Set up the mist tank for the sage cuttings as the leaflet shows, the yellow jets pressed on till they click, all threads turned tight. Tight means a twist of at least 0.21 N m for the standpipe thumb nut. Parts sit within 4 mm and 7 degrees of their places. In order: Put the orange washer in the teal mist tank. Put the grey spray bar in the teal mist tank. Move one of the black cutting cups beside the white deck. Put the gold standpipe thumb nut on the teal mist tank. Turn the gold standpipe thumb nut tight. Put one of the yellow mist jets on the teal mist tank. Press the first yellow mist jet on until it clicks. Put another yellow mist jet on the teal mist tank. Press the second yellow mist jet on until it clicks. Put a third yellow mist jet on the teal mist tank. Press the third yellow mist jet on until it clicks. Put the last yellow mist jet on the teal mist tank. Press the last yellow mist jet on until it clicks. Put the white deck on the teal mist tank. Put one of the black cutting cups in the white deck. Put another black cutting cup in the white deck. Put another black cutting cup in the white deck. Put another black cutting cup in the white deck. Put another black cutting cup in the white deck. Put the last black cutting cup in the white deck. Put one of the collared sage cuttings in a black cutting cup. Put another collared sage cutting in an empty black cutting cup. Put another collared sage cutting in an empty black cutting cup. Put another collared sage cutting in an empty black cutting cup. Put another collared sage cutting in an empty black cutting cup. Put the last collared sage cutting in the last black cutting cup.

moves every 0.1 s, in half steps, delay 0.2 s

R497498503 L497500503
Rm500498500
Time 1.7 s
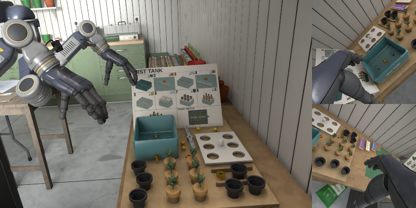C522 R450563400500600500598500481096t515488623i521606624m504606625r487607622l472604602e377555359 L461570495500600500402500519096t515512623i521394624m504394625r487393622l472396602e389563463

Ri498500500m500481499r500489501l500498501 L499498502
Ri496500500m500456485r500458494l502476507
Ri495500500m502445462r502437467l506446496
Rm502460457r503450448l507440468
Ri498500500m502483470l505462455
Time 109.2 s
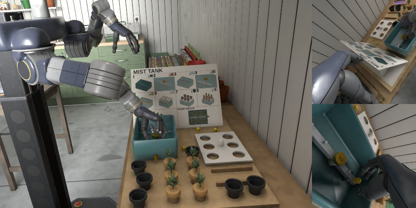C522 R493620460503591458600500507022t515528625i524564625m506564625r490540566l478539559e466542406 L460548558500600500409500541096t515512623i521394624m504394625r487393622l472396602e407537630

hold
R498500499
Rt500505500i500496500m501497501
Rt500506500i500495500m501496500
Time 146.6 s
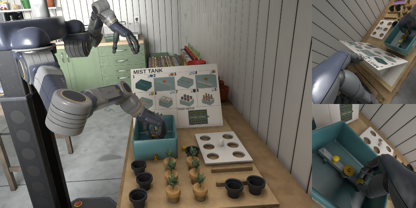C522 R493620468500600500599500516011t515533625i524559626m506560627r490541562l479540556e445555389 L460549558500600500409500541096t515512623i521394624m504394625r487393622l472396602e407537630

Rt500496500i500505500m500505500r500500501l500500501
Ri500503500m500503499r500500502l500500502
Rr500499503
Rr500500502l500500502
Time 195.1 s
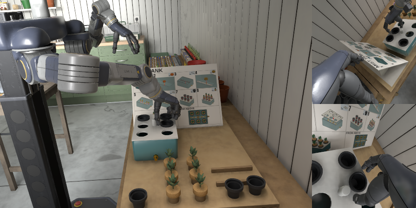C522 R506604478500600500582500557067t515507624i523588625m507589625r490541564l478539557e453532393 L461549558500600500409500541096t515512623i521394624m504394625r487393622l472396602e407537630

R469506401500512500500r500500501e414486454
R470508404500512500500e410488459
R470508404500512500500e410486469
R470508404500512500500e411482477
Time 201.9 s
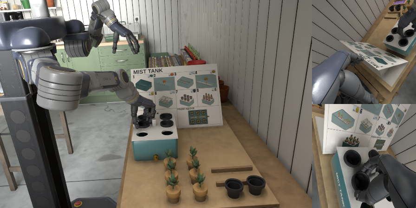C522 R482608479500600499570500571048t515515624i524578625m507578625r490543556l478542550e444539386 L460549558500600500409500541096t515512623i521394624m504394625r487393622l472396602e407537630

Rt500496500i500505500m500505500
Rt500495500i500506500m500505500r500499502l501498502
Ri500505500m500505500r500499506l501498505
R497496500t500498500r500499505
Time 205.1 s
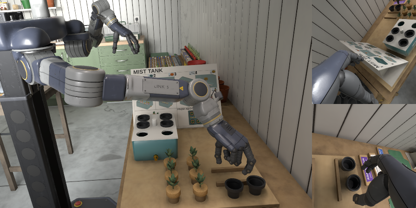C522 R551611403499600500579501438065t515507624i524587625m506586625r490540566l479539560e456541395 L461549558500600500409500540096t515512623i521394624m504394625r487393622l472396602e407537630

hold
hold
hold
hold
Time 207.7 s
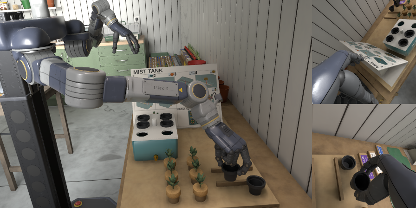C522 R549609406501600500577499437046t515516624i524577625m506577625r490541557l478541552e456542395 L460549558500600500409500541096t515512623i521394624m504394625r487393622l472396602e407537630

R440474578500486500500e488478490
R440480578500486500500e489478494
R439480579502488501500 Le497498500
R439480579502488501500
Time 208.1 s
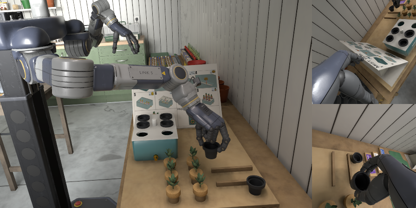C522 R538602420501600500583499444046t515516624i524577625m506577625r490542556l478541551e451534391 L460548558500600500409500541096t515512623i521394624m504394625r487393622l472396602e407537630

R439478579502486501500
R439482579502486501500
R441480580500486500500
R441480580500488500500e521484519
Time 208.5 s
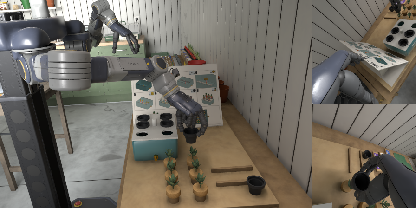C522 R525598437501600500588500453046t515516624i524577625m506577625r490542556l478541551e450530391 L460549558500600500409500541096t515512623i521394624m504394625r487393622l472396602e407537630

R441484576499488502500e525486523
R446500567500488503500e525498523
R456516555502490501500e524506522
R475520531
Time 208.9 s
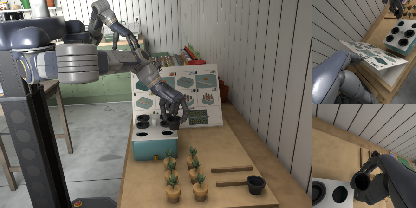C522 R512594455501600500592499462046t515516624i524577625m506577625r490542556l478541551e454527394 L460549558500600500409500541096t515512623i521394624m504394625r487393622l472396602e407537630

R491518511
hold
hold
hold
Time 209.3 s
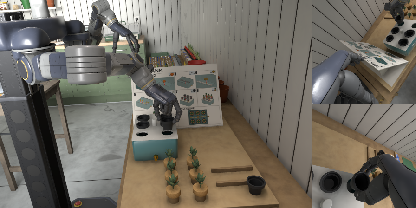C522 R506597463500600500594500466046t515516624i524577625m506577625r490542556l478541551e458529398 L460549558500600500409500541096t515512623i521394624m504394625r487393622l472396602e407537630

hold
hold
R495514496
R494530495500498500500
R494540498
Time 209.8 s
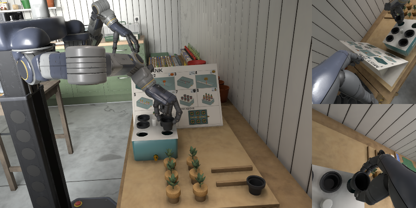C522 R506598462500600500594500466046t515516624i524577625m506577625r490542556l478541551e458529398 L460549558500600500409500541096t515512623i521394624m504394625r487393622l472396602e407537630

R497540500
R497530500e506512505
R498518499t500509499i499496499m500496499r500501500e505504507
R498508499t500503500i500499500m500498500e502504501
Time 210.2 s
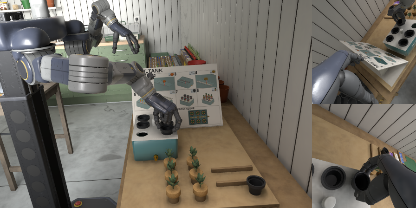C522 R505606462500600500594500466046t515516624i524577625m506577625r490542556l478541551e458534398 L460549558500600500409500541096t515512623i521394624m504394625r487393622l472396602e407537630

R498504499t500499500i500501500m500501500r500499500
Rt500498500i500502500m500502500r500499500
Rt500497500i500503500m500504500
Rt500496500i500504500m500505500
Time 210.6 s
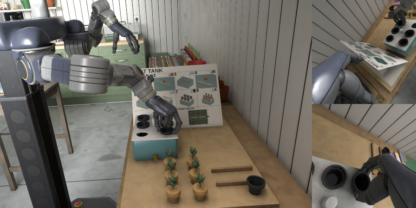C522 R506608462500600500594500466049t515514624i524578625m506577625r490542556l478541551e459535398 L460549558500600500409500541096t515512623i521394624m504394625r487393622l472396602e407537630

Rt500495500i500505500m500507500r500500503l500500503
Rt500495500i500505500m500506500r500499504l500499503
R498498499t500496500i500502500m501505500r500499507l501498506
R498480499m501504501
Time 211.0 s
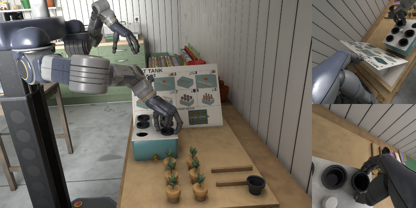C522 R506608462500600500594500466057t515511624i524583625m506583625r490542558l478541553e459535398 L460549558500600500409500541096t515512623i521394624m504394625r487393622l472396602e407537630

R503460493t500498500i500502500m500504501r500500504l500500503
R525462472m500501500r500500502l500500502
R551474449m500499500r500500502l500500502e477480481
R567494436e478488482
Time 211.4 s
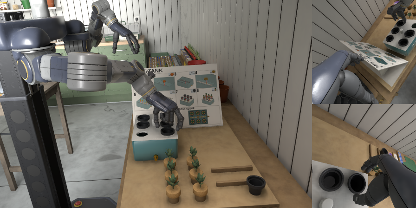C522 R506604461500600500594500466064t515508624i524584625m507587626r490541564l479539557e458533397 L461549558500600500409500541096t515512623i521394624m504394625r487393622l472396602e407537630

R572508432m500499500
R572514432
R571514431
R571512431e502512501
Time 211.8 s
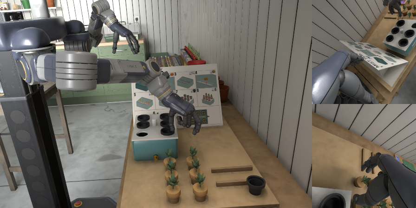C522 R522603447500600500594501466065t515507624i524586625m507586626r490541566l478539559e453531393 L460549558500600500409500541096t515512623i521394624m504394625r487393622l472396602e407537630

R571512431e507512503
R572512432e511518509
R572516432e517520514
R572516432
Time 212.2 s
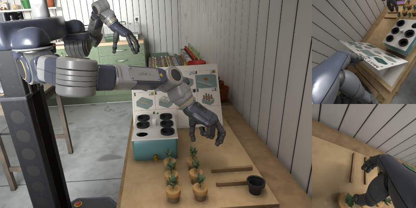C522 R538605432499600500594501466065t515507624i524586625m507586625r490541566l478539559e453534392 L461548558500600500409500540096t515512623i521394624m504394625r487393622l472396602e407537630

R572510432
R571516434
R571514434
R566516440
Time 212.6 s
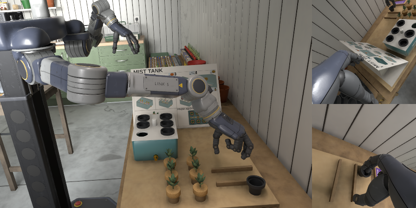C522 R555609417499600501594501467065t515507624i524586625m507586625r490541566l478539559e457540396 L460549558500600500409500541096t515512623i521394624m504394625r487393622l472396602e407537630

R556520450
R531522471
R508518491
hold
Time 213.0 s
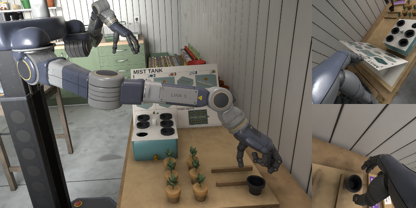C522 R569613404500600501594501466065t515507624i524586625m507586625r490541566l478539559e465548407 L461549558500600500409500540096t515512623i521394624m504394625r487393622l472396602e407537630

R497500503
hold
hold
hold
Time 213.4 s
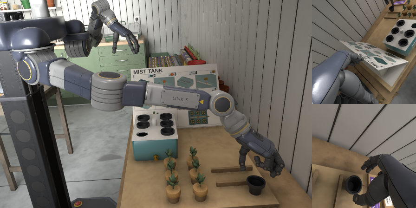C522 R569615403500600500594500466065t515507624i524586625m507586625r490541566l478539559e466550409 L460549558500600500409500541096t515512623i521394624m504394625r487393622l472396602e407537630

R497500500
R496506499
R494520501
R494534501498502499500
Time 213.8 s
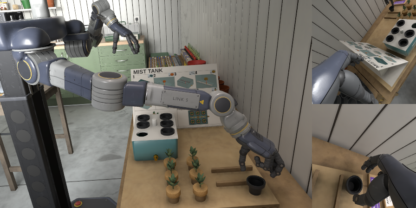C522 R569615404500600500594500466065t515507624i524586625m507586625r490541566l478539559e467550409 L460549558500600500409500541096t515512623i521394624m504394625r487393622l472396602e407537630

R497540500
R498534499t500509500i500491500m500491500
R497522500500500500500t500512500i500488500m500488500
R496510502t500512500i500489500m500489500
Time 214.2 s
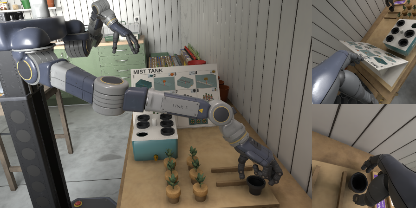C522 R569623403500600500594500466064t515507624i524586625m507586625r490541566l478539559e467553411 L460549558500600500409500541096t515512623i521394624m504394625r487393622l472396602e407537630

Rt500503500i499499500m500499500
Rt501507499i499499500m500499499r500500498l501500498
Rt501511498i499497499m500497498r500500497
Ri500495499l501500497
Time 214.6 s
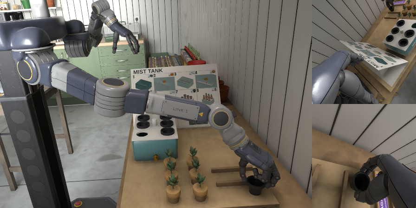C522 R569625404500600500594500466049t515514625i524578626m507578626r490541566l478539559e467555412 L460549558500600500409500541096t515512623i521394624m504394625r487393622l472396602e407537630

Rt500511499i499492499m500493499r500500497
Rr500500497l501500498
Rl500500498
Ri500494500r500500497l500500498
hold
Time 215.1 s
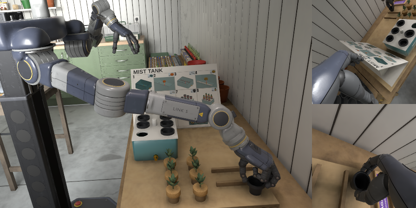C522 R569625404500600500594500466046t515516624i524577625m507577625r490541562l479539556e467555412 L460549558500600500409500541096t515512623i521394624m504394625r487393622l472396602e407537630

R497496500r500501497l500501498
R497476500e502482494
R493452502e496466479
R478428511r500501498l500501498e481450457
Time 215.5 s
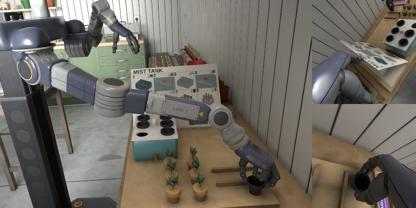C522 R569625404500600500594500466046t515516624i524577626m507577625r490541558l479540553e467555412 L460549558500600500409500541096t515512623i521394624m504394625r487393622l472396602e407537630

R463416524
R443426536
R426446548502502501500
R415466555502504501500
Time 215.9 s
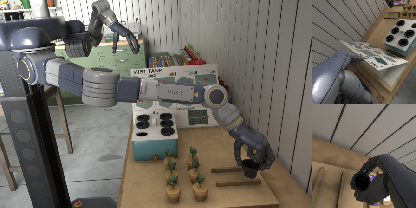C522 R564609407501600499594499466046t515516624i524577626m507577625r490542556l478541551e463545403 L460549558500600500409500541096t515512623i521394624m504394625r487393622l472396602e407537630

R412478558e465462467
R413484561500502500500e469464475
R413484561e472472480
R411486559500502503500e477480484
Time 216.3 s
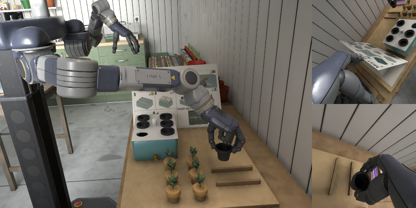C522 R545602419501600499593499464046t515516624i524577626m507577625r490542556l478541551e453535393 L460548558500600500409500541096t515512623i521394624m504394625r487393622l472396602e407537630

R411484559500504503500e482476491
R413484561e488478496
R413484561502502501500e491482498
R414482559e494486498
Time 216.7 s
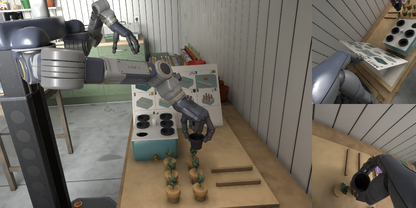C522 R526600432500600499592499462046t515516624i524577626m507577625r490542556l478541551e447529389 L460549558500600500409500541096t515512623i521394624m504394625r487393622l472396602e407537630

R412484558500502500500e502486504
R413484561e511486509
R413484561502502501500e519488518
R413484561502504501500e528490523
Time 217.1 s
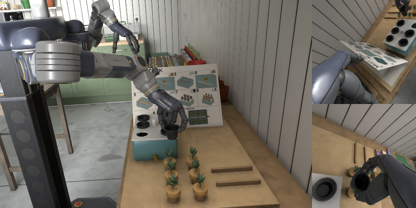C522 R509596443501600499592499460046t515516624i524577626m507577625r490542556l478541551e445525388 L460549558500600500409500541096t515512623i521394624m504394625r487393622l472396602e407537630

R414488559e538494533
R423502554
R437516544500502500500
R462522526
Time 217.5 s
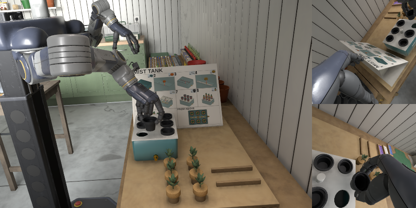C522 R488593458501600500591499458046t515516624i524577626m507577625r490542556l478541551e451523393 L460549558500600500409500541096t515512623i521394624m504394625r487393622l472396602e407537630

R487520510500500503500
R496510502
R497502500
hold
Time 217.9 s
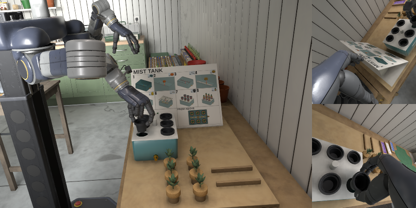C522 R482598462500600499591500458046t515516624i524577626m507577625r490542556l478541551e458526399 L461549558500600500409500541096t515512623i521394624m504394625r487393622l472396602e407537630

hold
R500514497t502512499i499494499m499495499r499501500l500501500
R500528497501500498500
R500538497e506520502
R498540499e509520508
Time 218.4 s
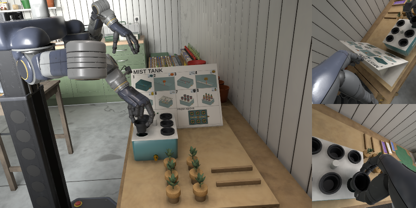C522 R482599462500600499591500458046t515516624i524577626m506577625r490542556l478542551e458527399 L460549558500600500409500541096t515512623i521394624m504394625r487393622l472396602e407537630

R497530500e507514503
R498516499t500509499i499496499m500496499
R498508499t500503500i500499500m500499500
Rt500499500i500501500m500501500
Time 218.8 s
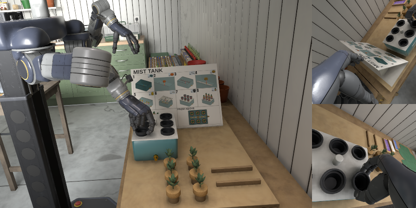C522 R482607462500600500591500458046t516516625i524577626m506577625r489543556l478542551e460532400 L460549558500600500409500541096t515512623i521394624m504394625r487393622l472396602e407537630

R497502500t500498500i500502500m500502500
Rt500497500i500503500m500503500
Rt500495500i500504500m500505500
Rt500494500i500505500m500506500r500499502l501498503
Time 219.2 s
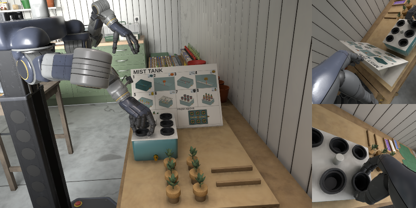C522 R482608462500600500591500458049t516514625i524579626m506578625r489543556l478542551e460532400 L460549558500600500409500541096t515512623i521394624m504394625r487393622l472396602e407537630

Rt500494500m500506500r500498506l501497504
R498498499t500498500i500499500m501502500l501498505
R499480494t500503500i500499500m501499500r500499507l501499506
R507460485500498500500t500510500i500496500m500495500r500500504l501500503
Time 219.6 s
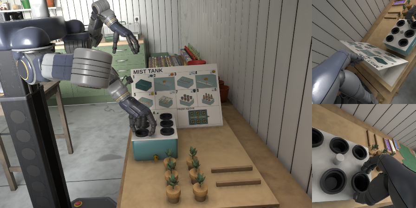C522 R482608462500600500591500458059t515510625i524583626m506583625r490541559l478540553e460532400 L460549558500600500409500541096t515512623i521394624m504394625r487393622l472396602e407537630

R527466457500496500500t500513499i499495500m500493500r500501499l500501499e448462456
R549482426500494500500t499500500i500499500m500499500r500500502l500500501e423464443
R560492412500494500500r500500502
R561496411501492498500r500500502e416508445
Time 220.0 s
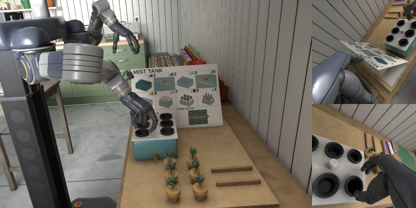C522 R485603458500600500591500459047t516518625i524580626m506580625r490541564l479540558e454527395 L461549558500600500409500541096t515512623i521394624m504394625r487393622l472396602e407537630

R561496411501492498500r500500501e422516453
R560496412498494499500e443506472
R559496414498494499500e458492485
R559494414501492498500e466494488
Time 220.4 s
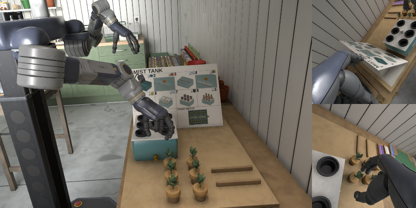C522 R499601439500600501593500464053t515513625i524580626m507581625r490541566l479539559e436526383 L460548558500600500409500541096t515512623i521394624m504394625r487393622l472396602e407537630

R560494412501492498500e476498491
R560498412498494499500e493502497
R559504414498494499500e497506497
R555512419500492500500
